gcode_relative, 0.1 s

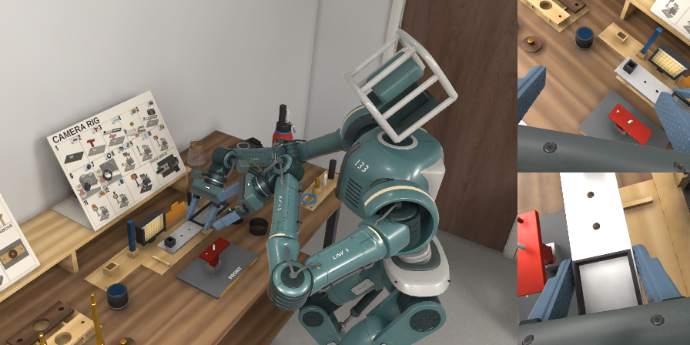R 552 -59 118, 32 54 -78, 85 -52 -1, 58. L 470 123 300, 78 0 -63, 0 -100 0, 110. Base. Camera 385 1238 1120, 0 -85 -53, -100 -3 5

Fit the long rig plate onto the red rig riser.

T1 G91 G1 X-3.3 Y1.2 Z2.7 A0.1 B-0.4 C0.2 S40.0
